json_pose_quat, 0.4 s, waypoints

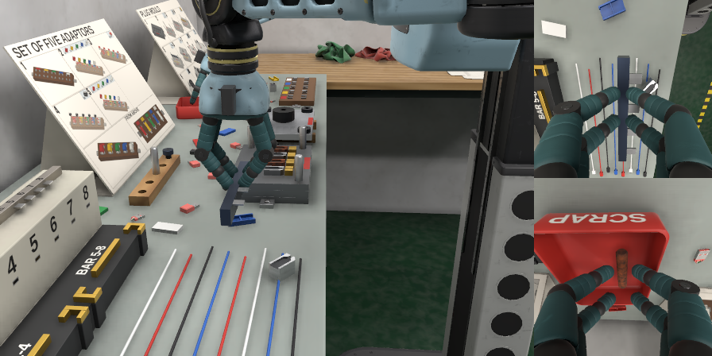R 572 -386 42, 41 6 -91, -14 99 0, 18, tips 18 -17 131, 19 17 131, -19 17 131, -19 -17 131. L 355 348 136, 0 0 -100, -100 1 0, 5, tips 18 11 130, 19 -11 130, -19 -11 130, -19 11 130. Base. Camera 250 968 392, 10 -92 -39, -99 -10 -2
{"right": {"position": [0.572, -0.386, 0.042], "rotation": [0.213, -0.068, 0.974, 0.016], "gripper": 0.018, "thumb": [0.018, -0.017, 0.131], "index": [0.019, 0.017, 0.131], "middle": [-0.019, 0.017, 0.131], "ring": [-0.019, -0.017, 0.131]}, "left": {"position": [0.355, 0.348, 0.136], "rotation": [0.001, -0.705, 0.709, -0.001], "gripper": 0.005, "thumb": [0.018, 0.011, 0.130], "index": [0.019, -0.011, 0.130], "middle": [-0.019, -0.011, 0.130], "ring": [-0.019, 0.011, 0.130]}, "base": [0.000, 0.000, 0.000]}

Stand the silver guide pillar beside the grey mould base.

{"right": {"position": [0.572, -0.380, 0.096], "gripper": 0.019, "thumb": [0.018, -0.018, 0.131], "index": [0.019, 0.017, 0.130], "ring": [-0.019, -0.018, 0.131]}, "left": {"position": [0.355, 0.348, 0.137], "gripper": 0.000, "thumb": [0.018, -0.013, 0.118], "index": [0.019, 0.027, 0.101], "middle": [-0.019, 0.027, 0.100], "ring": [-0.019, -0.026, 0.103]}}
